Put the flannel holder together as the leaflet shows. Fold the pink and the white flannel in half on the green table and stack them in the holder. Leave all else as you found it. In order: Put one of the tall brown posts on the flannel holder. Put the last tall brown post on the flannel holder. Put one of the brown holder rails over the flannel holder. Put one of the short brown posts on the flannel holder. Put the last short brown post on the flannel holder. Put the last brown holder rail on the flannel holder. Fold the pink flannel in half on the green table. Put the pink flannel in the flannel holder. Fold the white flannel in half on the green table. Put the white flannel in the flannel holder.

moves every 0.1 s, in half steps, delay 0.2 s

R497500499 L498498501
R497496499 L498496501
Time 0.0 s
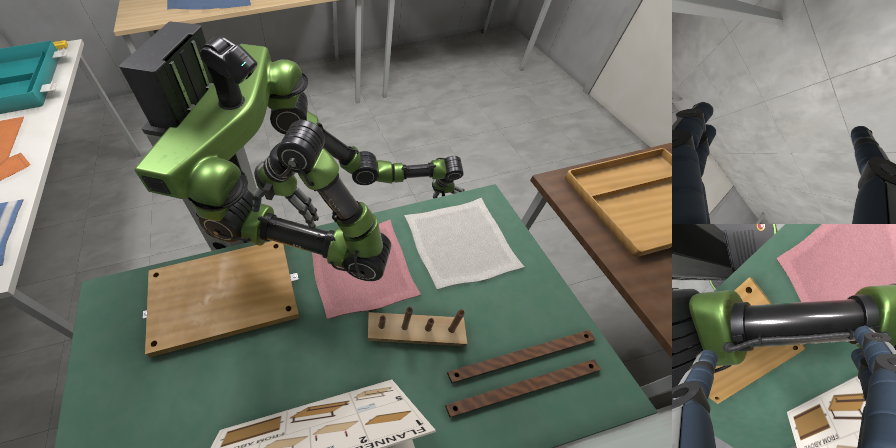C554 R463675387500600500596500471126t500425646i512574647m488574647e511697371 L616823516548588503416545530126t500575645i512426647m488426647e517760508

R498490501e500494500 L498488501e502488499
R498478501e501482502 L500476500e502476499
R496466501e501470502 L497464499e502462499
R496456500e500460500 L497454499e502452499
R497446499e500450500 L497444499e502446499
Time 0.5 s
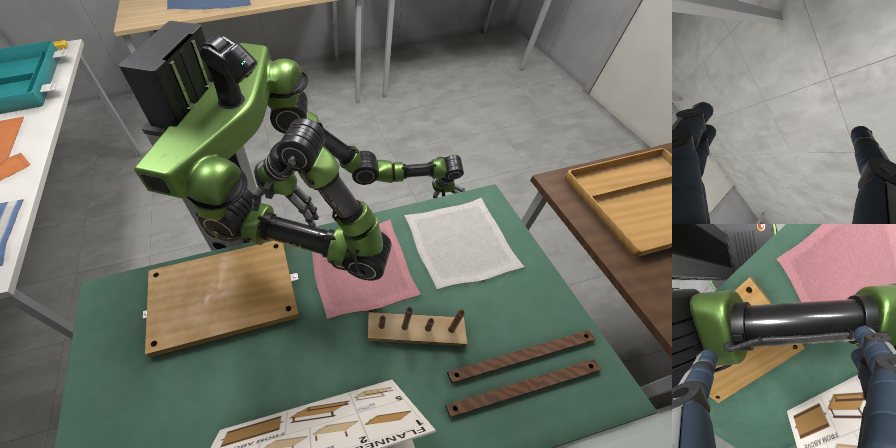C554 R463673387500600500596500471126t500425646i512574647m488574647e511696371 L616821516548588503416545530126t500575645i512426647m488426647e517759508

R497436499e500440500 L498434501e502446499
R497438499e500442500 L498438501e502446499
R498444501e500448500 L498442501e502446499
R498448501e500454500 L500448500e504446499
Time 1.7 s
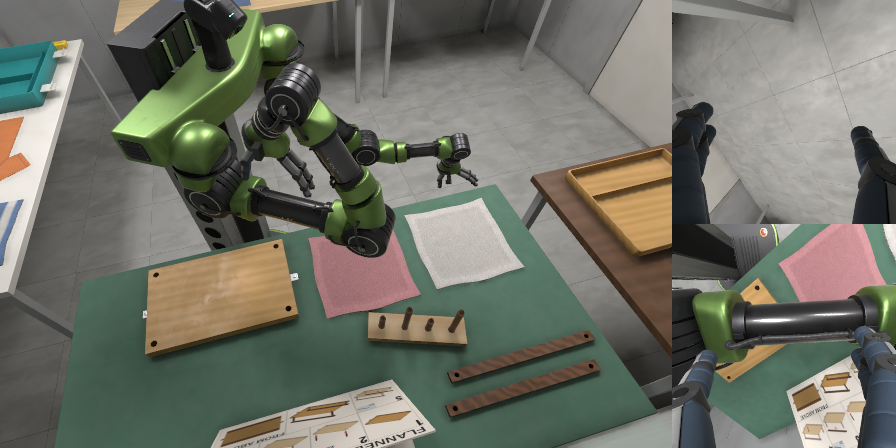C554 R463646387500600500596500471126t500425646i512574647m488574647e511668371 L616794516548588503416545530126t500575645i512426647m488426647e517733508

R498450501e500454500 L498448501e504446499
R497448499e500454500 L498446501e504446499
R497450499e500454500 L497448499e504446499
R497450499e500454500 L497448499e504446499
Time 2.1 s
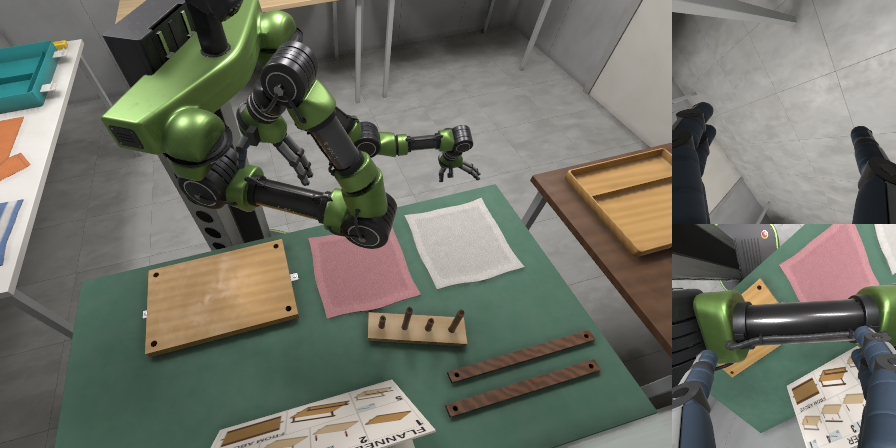C554 R463637387500600500596500471126t500425646i512574647m488574647e511659371 L616785516548588503416545530126t500575645i512426647m488426647e517724508

R497450499e500454500 L497448499e504446499
R497450499e500454500 L498448501e504446499
R497450499e500454500 L498448501e504446499
R498452501e500456500 L498450501e504446500
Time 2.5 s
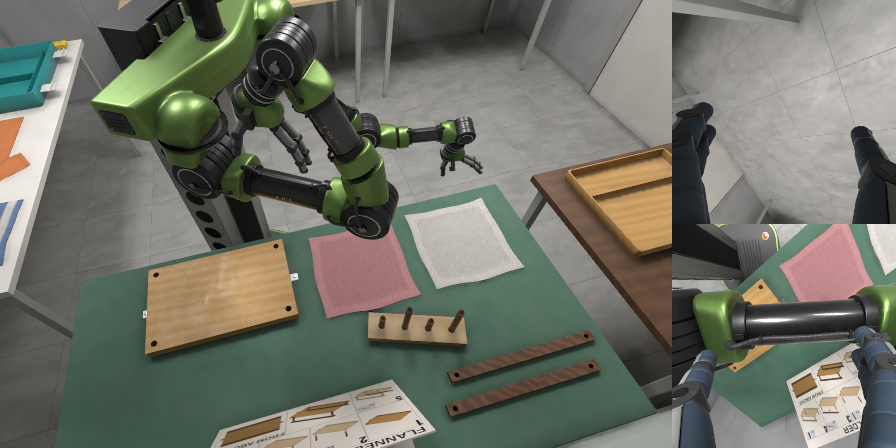C554 R463628387500600500596500471126t500425646i512574647m488574647e511650371 L616776516548588503416545530126t500575645i512426647m488426647e517715508

R496458501e501464502 L499456498e504446499
R496468501e498474501 L499466498e504454499
R496480500 L497480499e504468499
R497492499
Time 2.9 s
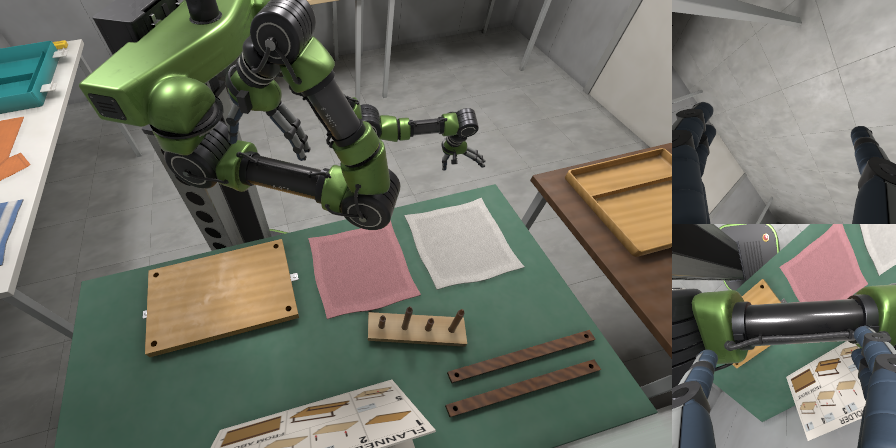C554 R463619387500600500596500471126t500425646i512574647m488574647e511642371 L616767516548588503416545530126t500575645i512426647m488426647e517706508

hold
L498496501
hold
hold
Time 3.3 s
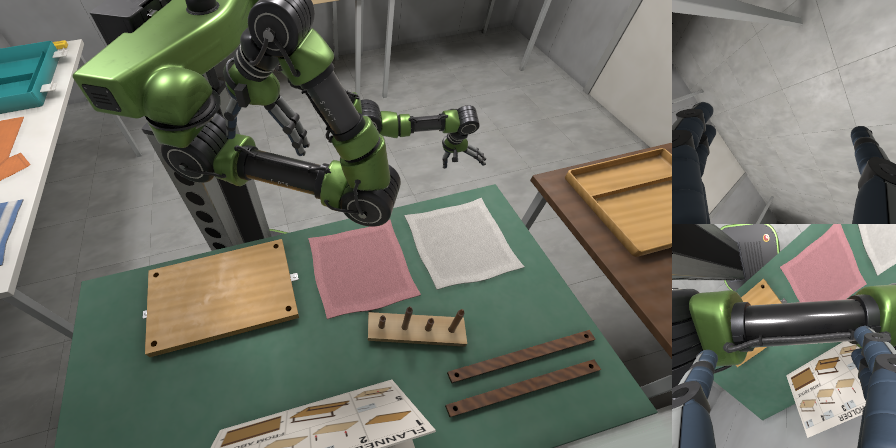C554 R463617387500600500596500471126t500425646i512574647m488574647e511640371 L616765516548588503416545530126t500575645i512426647m488426647e517703508

hold
R497496499 L497494499
R497488499e500494500 L497488499e504488499
R497478499e500482500 L497478499e504476499
R496466500e500470500 L498466501e504462500
R496456501e500460500 L498454501e504452500
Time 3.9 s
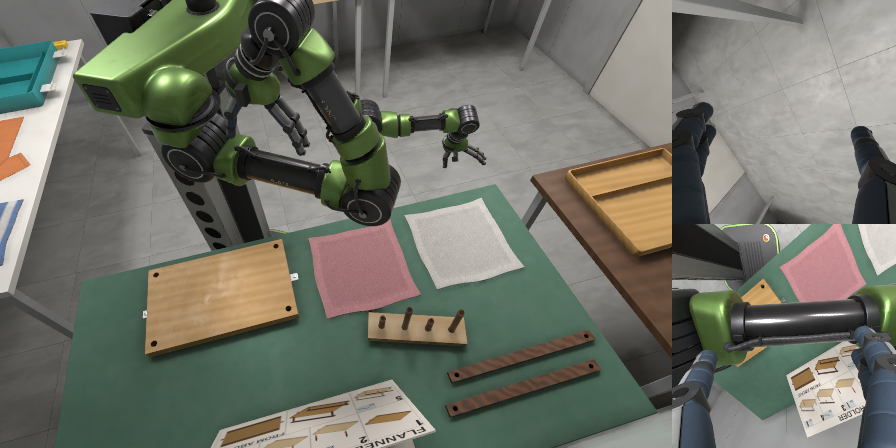C554 R463617387500600500596500471126t500425646i512574647m488574647e511639371 L616765516548588503416545530126t500575645i512426647m488426647e517703508

R496446501e501450502 L498442501e504448500
R498436501e501440502 L498432501e504446499
R497438499e500444500 L497438499e504446499
R497444499e500448500 L497444499e504446499
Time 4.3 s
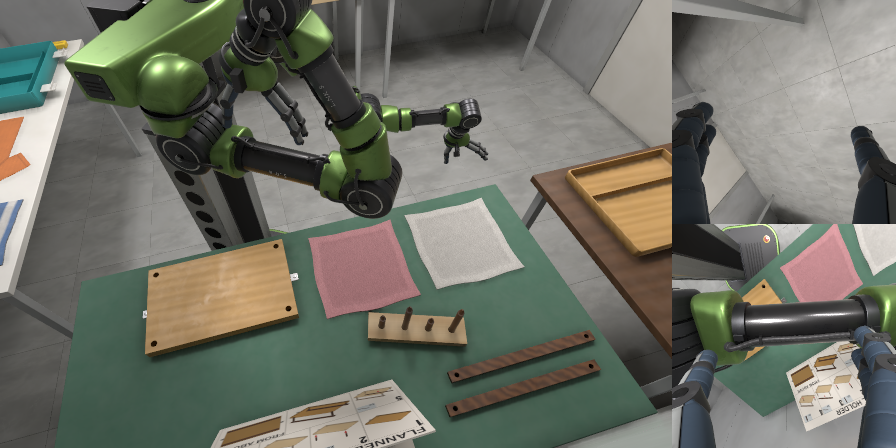C554 R463609387500600500596500471126t500425646i512574647m488574647e511632371 L616758516548588503416545530126t500575645i512426647m488426647e517696508

R496448500e500454500 L497448499e504446499
R496448500e500454500 L498446501e504446499
R497450499e500456500 L498448501e504446500
R497450499e500454500 L498446501e504446500
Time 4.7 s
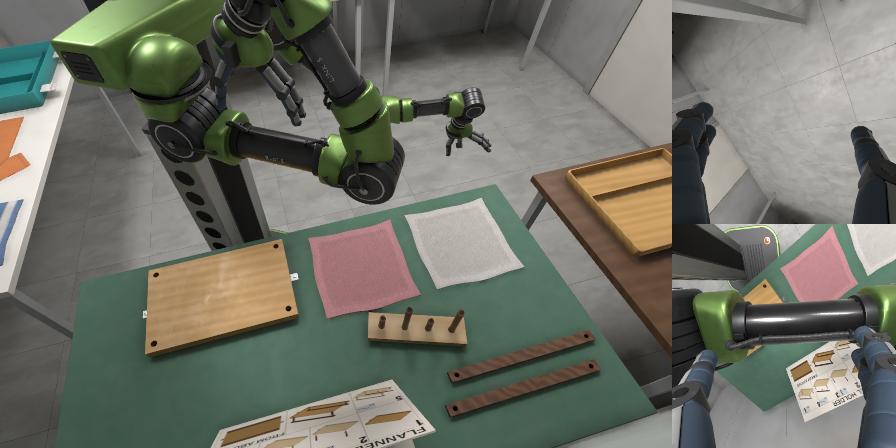C554 R463599387500600500596500471126t500425646i512574647m488574647e511622371 L616747516548588503416545530126t500575645i512426647m488426647e517687508

R497450499e500456500 L497448499e504446499
R496448500e500452500 L497446499e504446499
R496450500e500454500 L497448499e504446499
R496448501e501454502 L498446501e504446500
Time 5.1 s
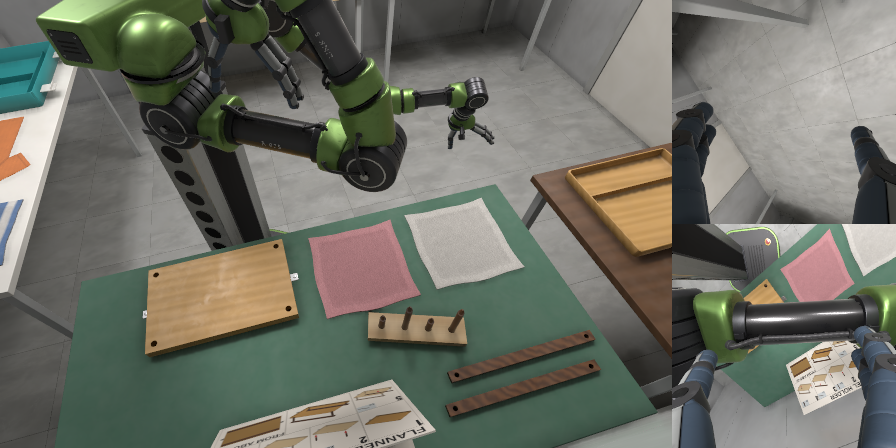C554 R463590387500600500596500471126t500425646i512574647m488574647e511613371 L616738516548588503416545530126t500575645i512426647m488426647e517678508

R498452501e501456502 L498450501e504446500
R498450501e500456500 L498448501e504446500
R497450499e500456500 L497448499e504446499
R496450500e500454500 L497448499e504446499
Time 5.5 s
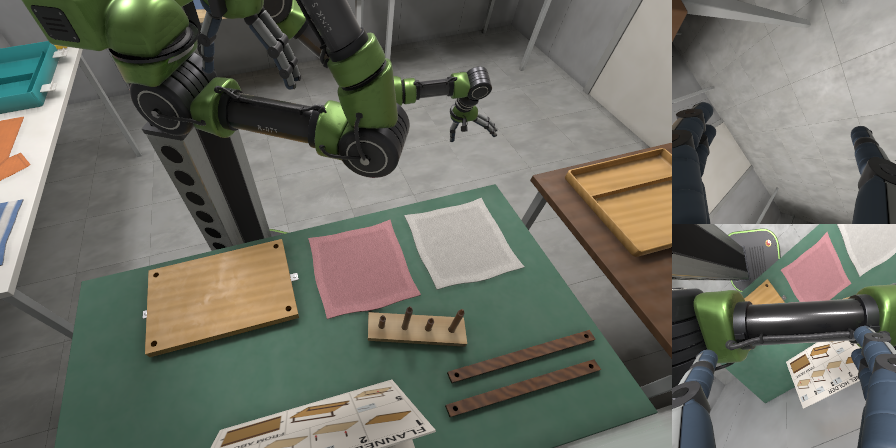C554 R463581387500600500596500471126t500425646i512574647m488574647e511604371 L616729516548588503416545530126t500575645i512426647m488426647e517669508

R496448500e500454500 L497448499e504446499
R496450500e500454500 L497448499e504446500
R497452499e500456500 L498450501e504446500
R497452499e500458500 L498450501e504446500
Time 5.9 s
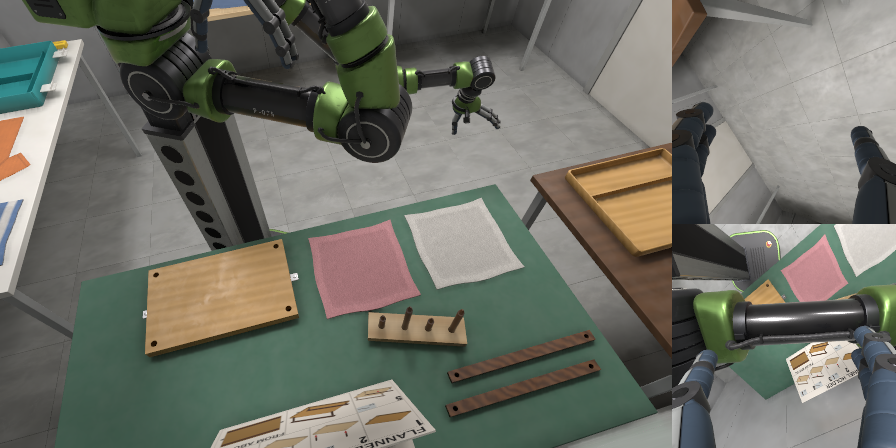C554 R463573387500600500596500471126t500425646i512574647m488574647e511595371 L616721516548588503416545530126t500575645i512426647m488426647e517660508

R497452499e500458500 L498450501e504446500
R496456500e500462500 L497454499e504446499
R496466500e498472501 L497464499e504450499
R496480500 L497478499e504464499
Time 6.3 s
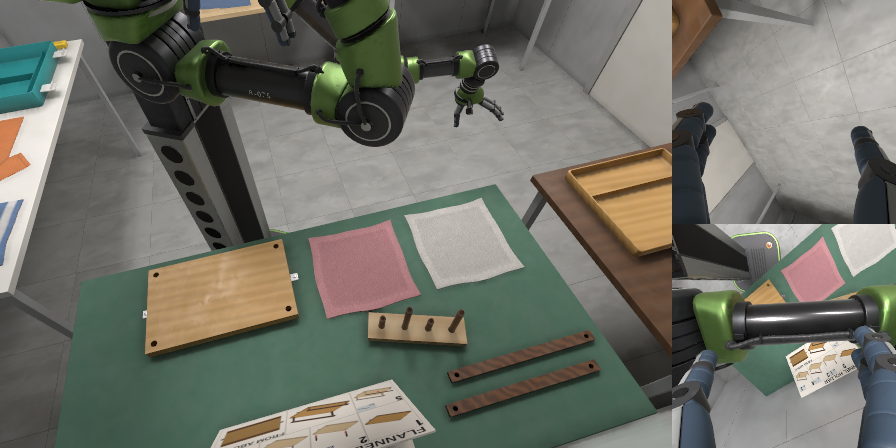C554 R463564387500600500596500471126t500425646i512574647m488574647e511587371 L616712516548588503416545530126t500575645i512426647m488426647e517652508

hold
hold
hold
R496488478494494513500t500503500i500497500m500497500 L492492486499514498500t500497500i500504500m500504500
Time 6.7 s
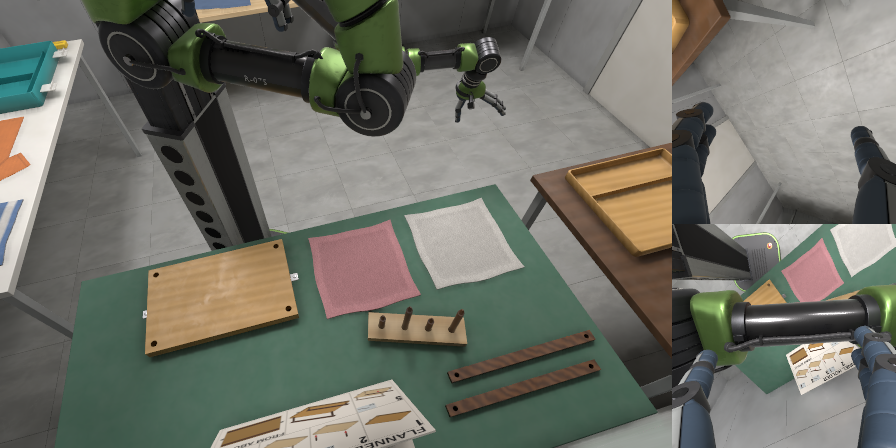C554 R463560387500600500596500471126t500425646i512574647m488574647e511583371 L616708516548588503416545530126t500575645i512426647m488426647e517645508

R494480451486486526500t500511500i500489500m500489500 L485488471499530496500t500488500i500512500m500512500
R500470415478474543500t500512500i500488500m500488500 L471486451498552494500t500488500i500512500m500512500
R513466386473466553500t500511499i500489499m500489499 L460484438500566494500t500489500i500511500m500511500
R536464364469456559500t500510499i500490499m500490499 L443484434502578493500t500489500i500511500m500511500
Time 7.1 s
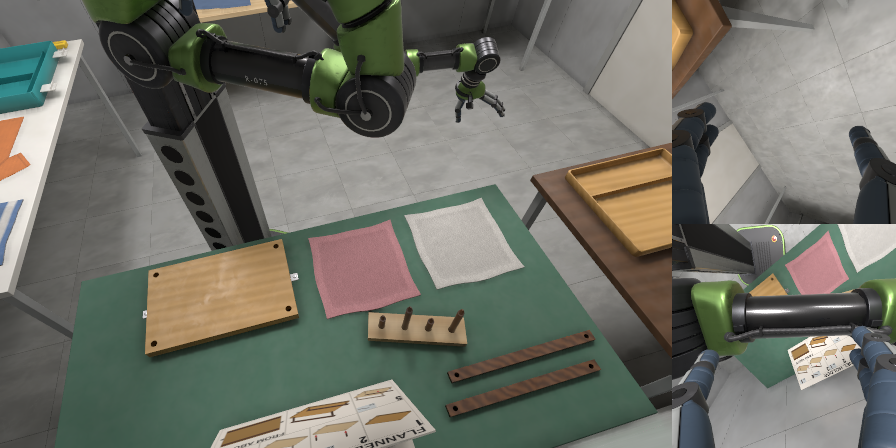C554 R462559383493600497596506474124t500429646i512570647m488570647e511584371 L615707514548587499418546535124t500571646i512431647m488431647e515647508

R557468352469450561500t500511500i500489500m500489500 L431484432502582495500t500489500i500511500m500511500
R581476352472444556500t500512500i500488500m500488500 L419482439505582496500t500489500i500511500m500511500
R598488358476442550500t500513500i500487500m500487500 L410478444509582496500t500489500i500511500m500511500
R613504370480442542500t500512500i500488500m500488500 L401476454511582496500t500489500i500511500m500511500
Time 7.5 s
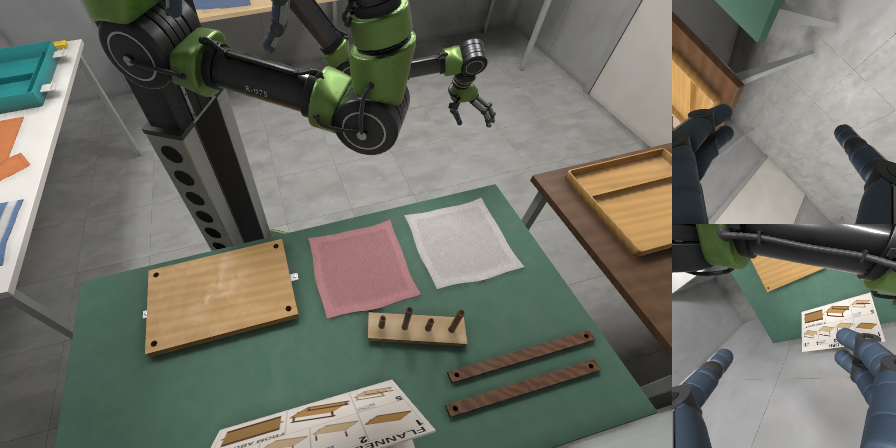C554 R467552361464590476593536494095t500443645i512555646m488555646e510594371 L606705502546586478443548566095t500557646i512445647m488445647e504655506

R623520379484442536500t500512500i500488500m500488500 L393474461514582497500t500489500i500511500m500511500
R629536389490442530500t500512500i500488500m500488500 L388470470518582497500t500489500i500511500m500511500
R635552400494442524500t500512500i500488500m500488500 L383468478520582497500t500489500i500512500m500512500
R636568412499444520500t500512500i500488500m500488500 L379466490523580498500t500488500i500512500m500512500
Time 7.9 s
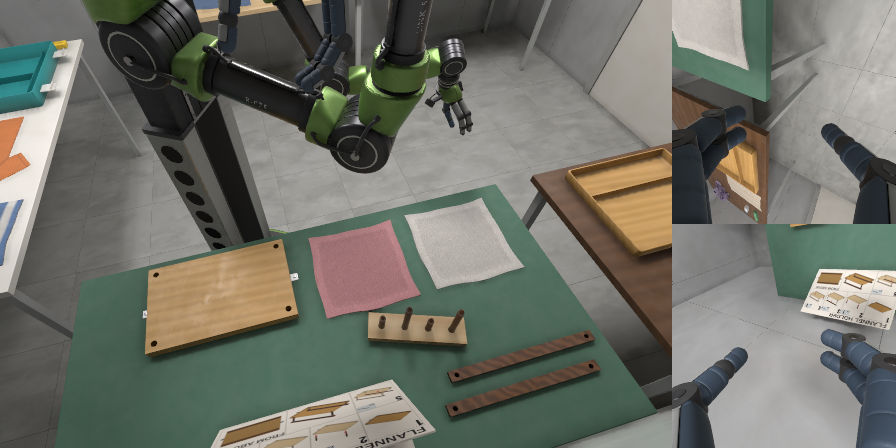C554 R485552337452574452577561517067t500457645i512541647m488541647e507605373 L590701493533587463483544588069t500544646i512458647m488458647e489663504

R636580423502446516500t500508498i500494499m500494499 L377462497525580499500t500497499i500503499m500503499
R632594437508448514500t500502500i500498500m500498500 L375458509530578499500t500485496i500511497m500511497
R630606447511450511500t500507498i500494499m500494499 L374454518532578501500t500497499i500502499m500502499
R624618460514454510500t500517495i500486497m500486497 L373450527536576499500t500485496i500512498m500512498
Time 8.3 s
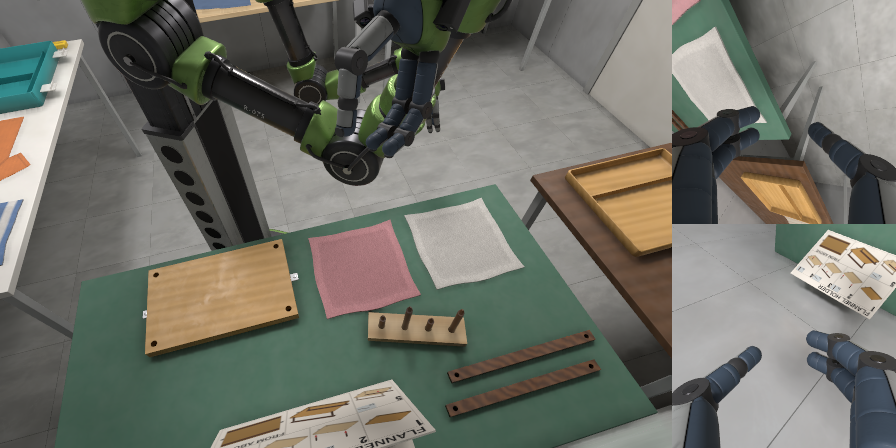C554 R509562320461567437559571539041t500471645i512529647m488529647e504614374 L569695491516592463529531591045t500532646i512470647m488470647e473668505

R618626468517456506500t500503500i500497500m500497500 L378446533538574498500t500502502i500500502m500500502
R610634480521458505500t500496502i500502501m500502501 L386442539538568498500t500493499i500505500m500505500
R603640489522460502500 L398444541537560501500t500506502i500497501m500497501
R594648499526464501500 L420452537530548501500t500504501
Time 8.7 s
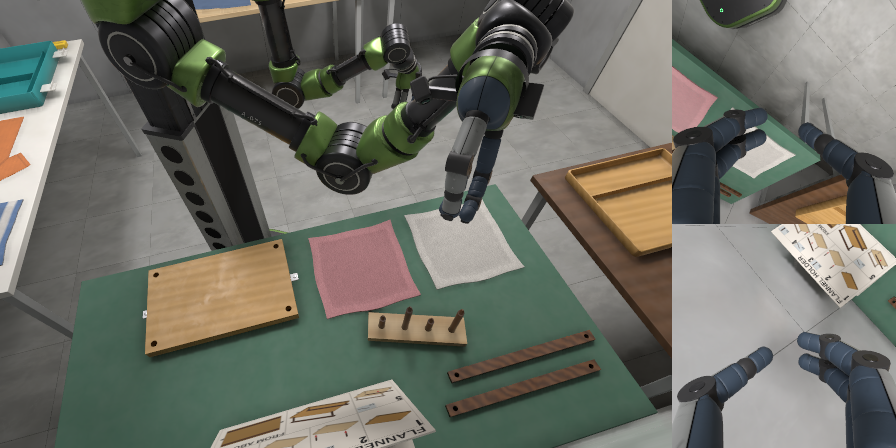C554 R531582311474570434540570559021t500482642i512520645m488520645e500622376 L547687495504598479568513572027t500521643i512477645m488477645e456670507

R586652508528466500500 L442464528522534500500i500497501
R577658518530468499500 L468478516513520501500
R569660525532470499500
R558662534535474497500
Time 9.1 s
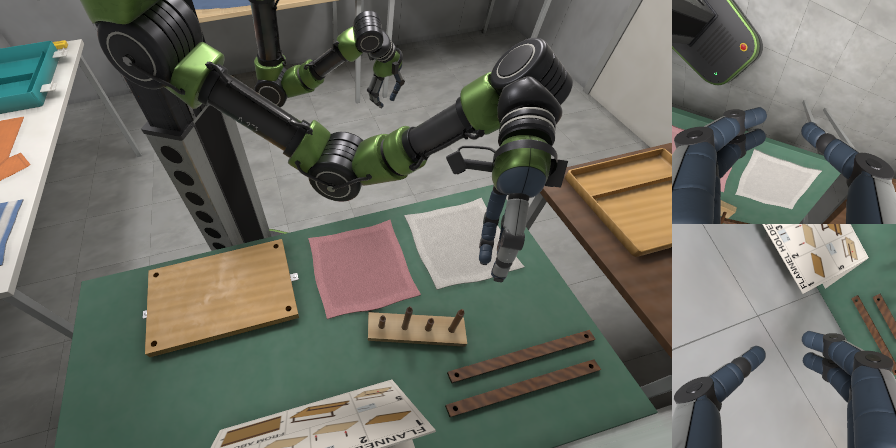C554 R549608310487579440524561576035t500473645i512525647m488525647e497628377 L532678502501600498587501549034t500526645i512475646m488475646e444669509

R548662542538478498500 L497498503500500500500
R538662550538480498500
R530660557540484498500 L496500501
R520658565540486498500
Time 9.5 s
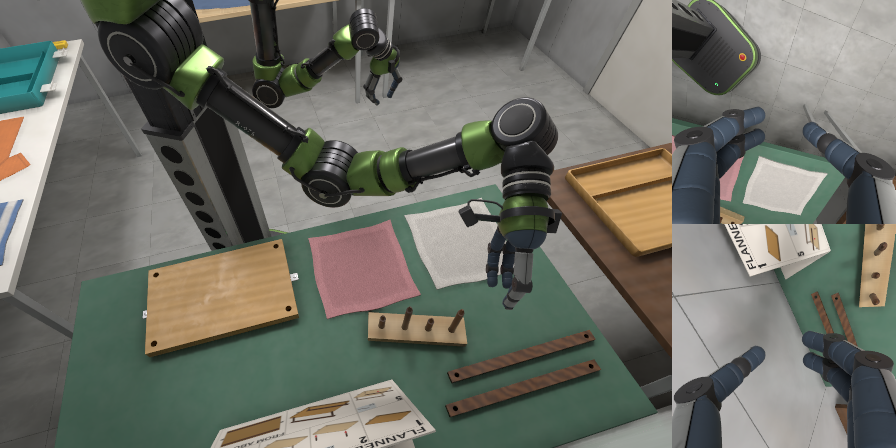C554 R561637315495590456511544589035t500473646i512526647m488526647e492635379 L530677503500600500589500546036t500527645i512474647m488475646e443669509

R512656570542490497500
R503644571540492498500
R498626567536494499500
R495596555530496499500
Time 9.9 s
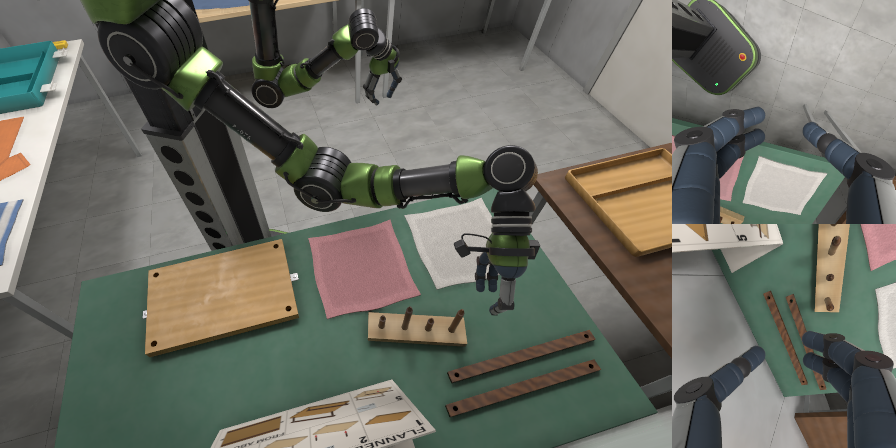C554 R566666326499598479503522598035t500473646i512526647m488526647e488640381 L530677503500600500589500546036t500527645i512474647m488475646e443669509

R494568541522500500500 L498498501
R494538524513500499500
hold
hold
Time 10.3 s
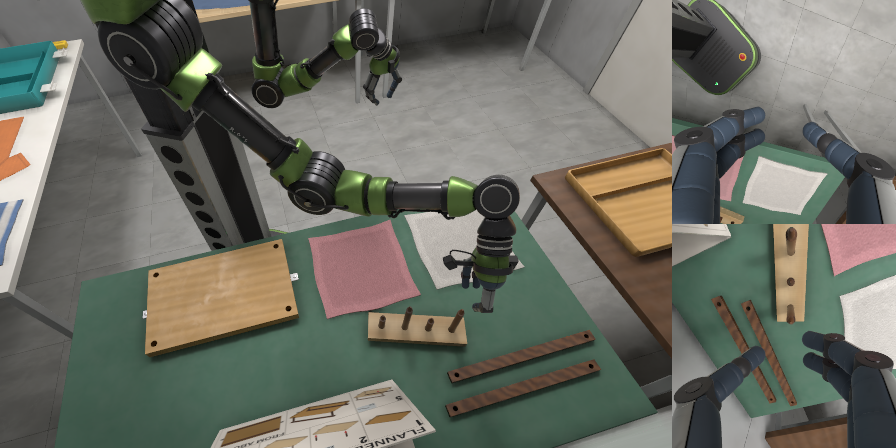C554 R566685337500600497501503600035t500473646i512526647m488526647e484644382 L530677503500600500589500546036t500527645i512474647m488475646e443669509

hold
hold
R498498501
hold
R496496501 L496498501
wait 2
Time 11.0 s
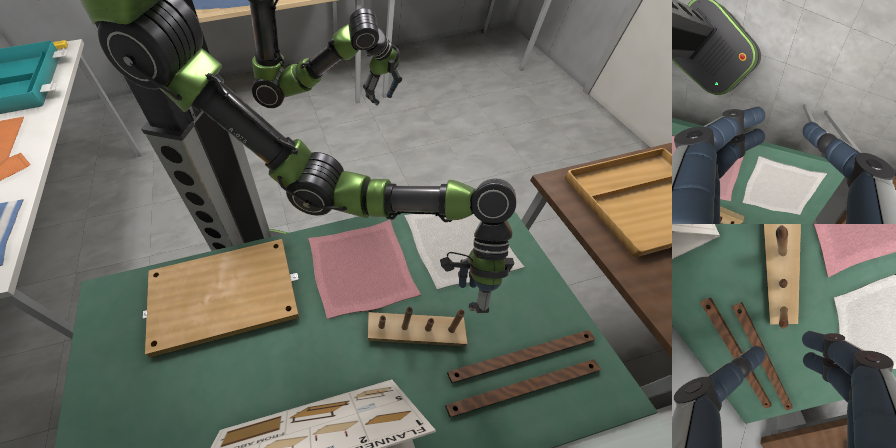C554 R565687338500600500501500600035t500473646i512526647m488526647e484644382 L530677503500600500589500546036t500527645i512474647m488475646e443669509

hold
R498518501
R499538498
R499560498
R499568498
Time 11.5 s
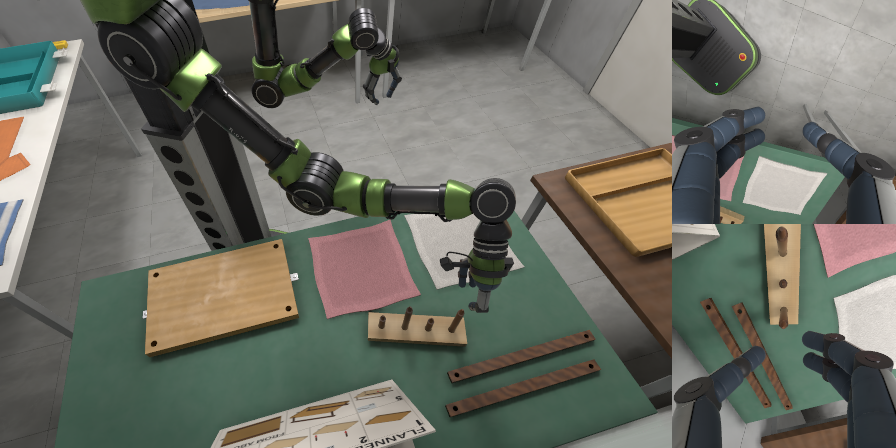C554 R565687338500600500501500600035t500473646i512526647m488526647e484644382 L530677503500600500589500546036t500527645i512474647m488475646e443669509

R499572498
R497570499
R497566499
R497564499
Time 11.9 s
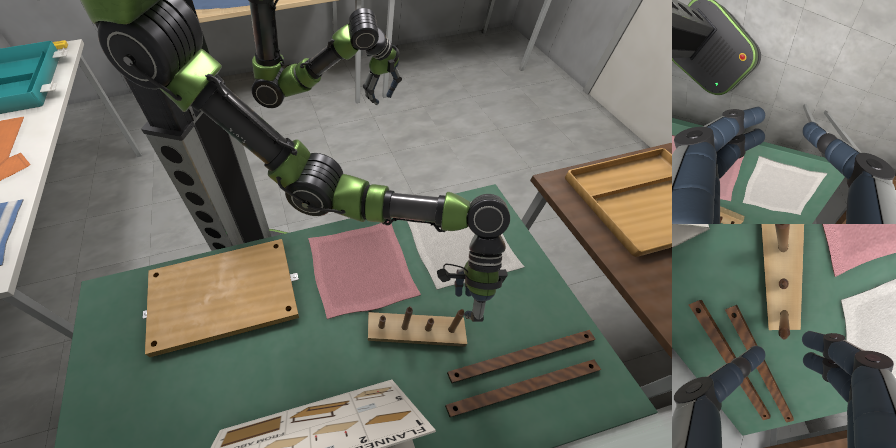C554 R565699338499600500501500600035t500473646i512526647m488526647e483645382 L530677503500600500589500546036t500527645i512474647m488475646e443669509

R498560501
R498556501
R498546501
R498538501
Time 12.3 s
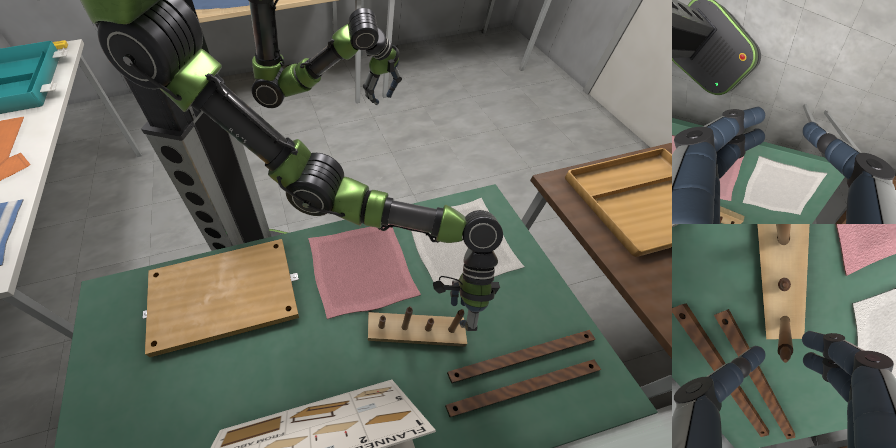C554 R565711338500600500501500600035t500473646i512526647m488526647e484644382 L530677503500600500589500546036t500527645i512474647m488475646e443669509

R498522501
hold
R498500501
hold
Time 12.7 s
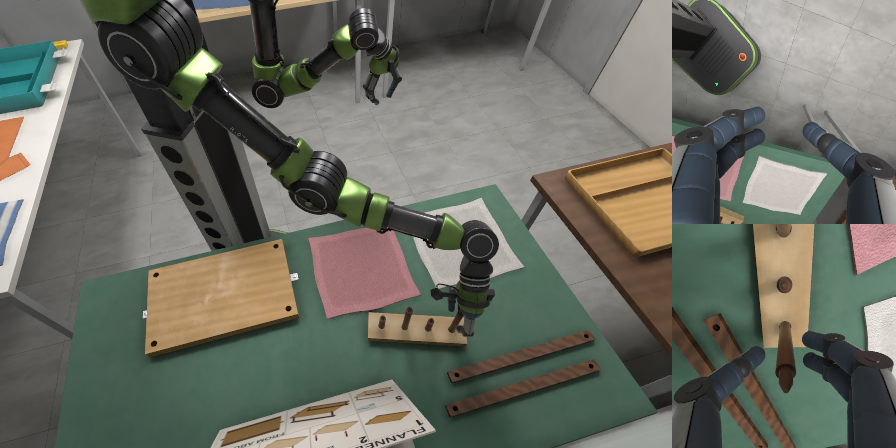C554 R565718338500600500501500600035t500473646i512526647m488526647e485643381 L530677503500600500589500546036t500527645i512474647m488475646e443669509

hold
Rt500505500i500495500m500495500
hold
Rt500505500i500495500m500495500
Rt500505500i500495500m500495500
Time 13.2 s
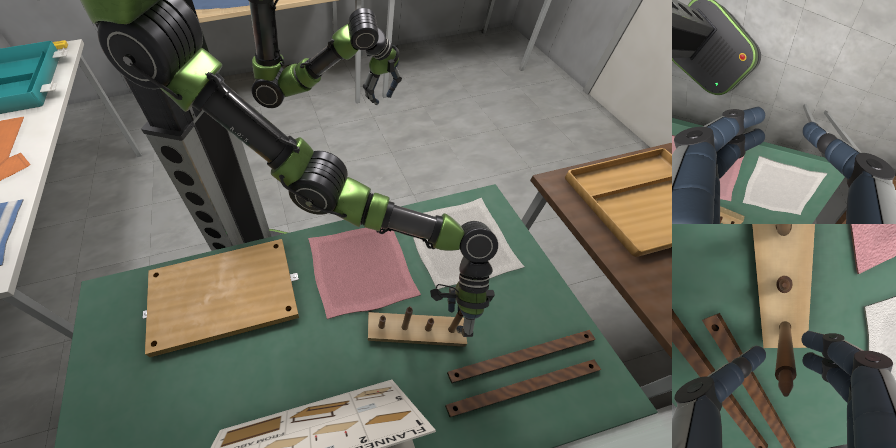C554 R565719338500600500501500600032t500475646i512524647m488524647e485643381 L530677503500600500589500546036t500527645i512474647m488475646e443669509

Rt500505500i500495500m500495500
Rt500505500i500495500m500495500
Rt500505500i500495500m500495500
Rt500505500i500495500m500495500
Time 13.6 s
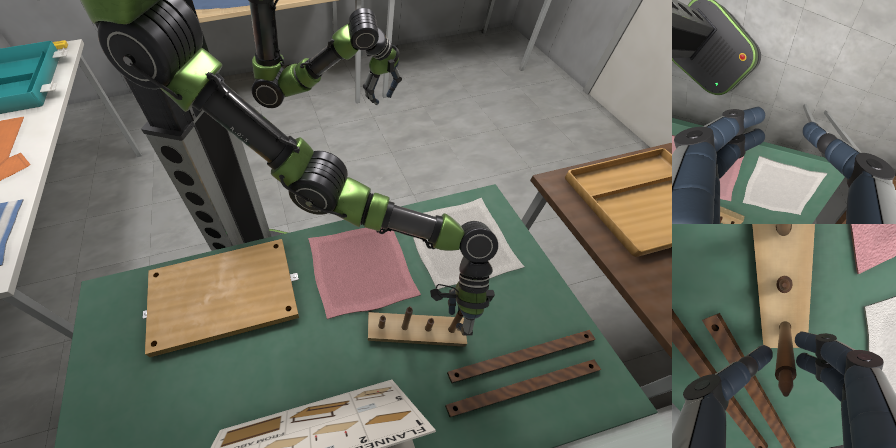C554 R565719338500600500501500600020t500481646i512518647m488518647e485643381 L530677503500600500589500546036t500527645i512474647m488475646e443669509

Rt500505500i500495500m500495500
Rt500505500i500495500m500495500
Rt500505500i500495500m500495500
Rt500501500i500499500m500499500
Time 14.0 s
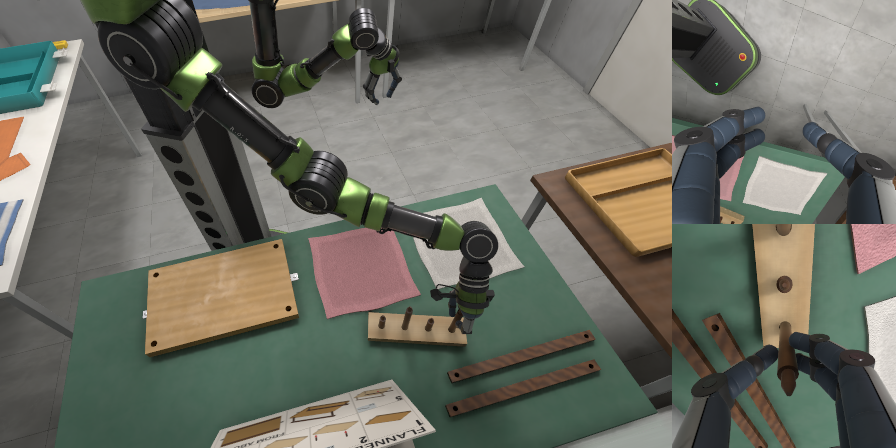C554 R565719338500600500501500600009t500486646i512513647m488513647e485643381 L530677503500600500589500546036t500527645i512474647m488475646e443669509

Rt500504498i500497498m500497498
Rt500507496i500495497m500495497
Rt500509496i500493497m500493497
hold
hold
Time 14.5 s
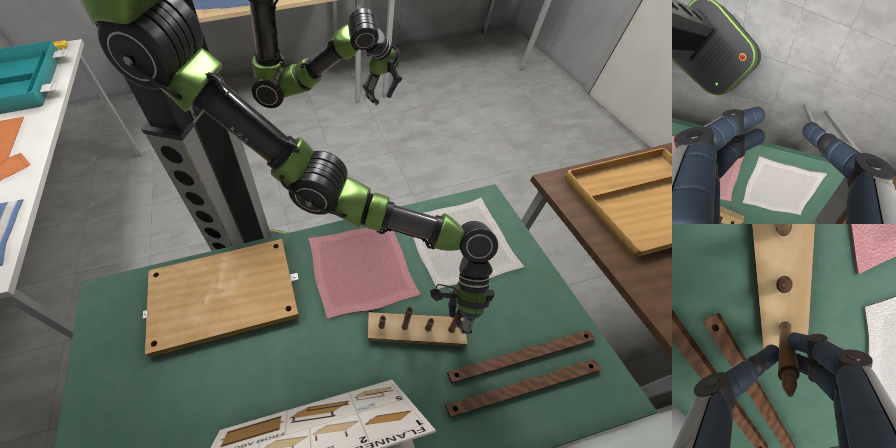C554 R565719338500600500501500600006t500488645i512511646m488511646e485643381 L530677503500600500589500546036t500527645i512474647m488475646e443669509

hold
R496476501
R496452500
R490432491502502499500
R479426478502504499500
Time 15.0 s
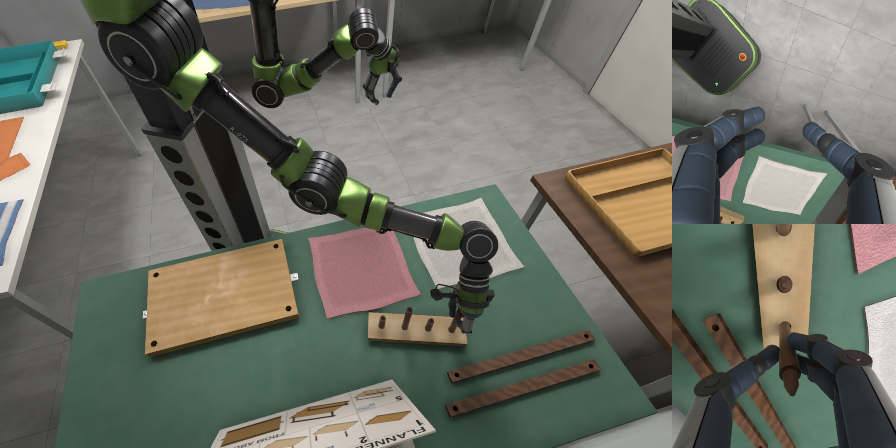C554 R565718338500600500501500600005t500489645i512511646m488511646e485643381 L530677503500600500589500546036t500527645i512474647m488475646e443669509

R454430453502510499500
R428440433500514500500
R394462433501518502500
R369480449501518502500
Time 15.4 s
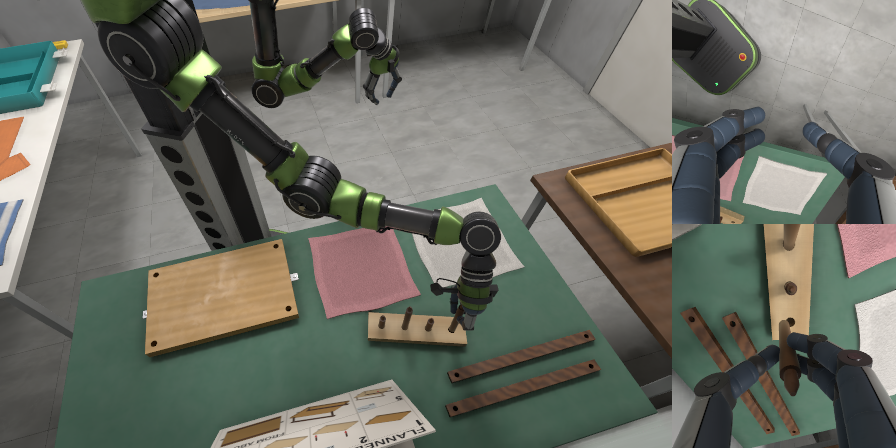C554 R562706334501600500503500600005t500489645i512511646m488511646e481646380 L530677503500600500589500546036t500527645i512474647m488475646e443669509

R353498472502516499500
R347508492502514499500
R353514502500514500500
R367516505501514502500
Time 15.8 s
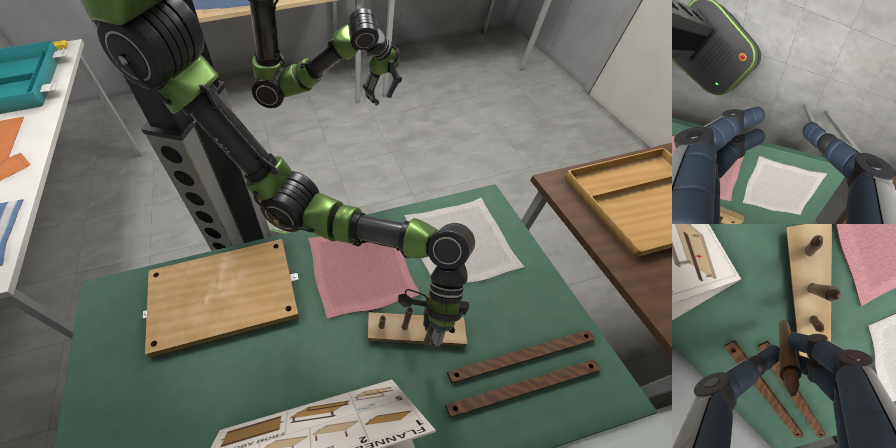C554 R542701324501600501514499599005t500489645i512511646m488511646e467656379 L530677503500600500589500546036t500527645i512474647m488475646e443669509

R395514505501512502500
R422512504501508502500
R456506502
R479502501
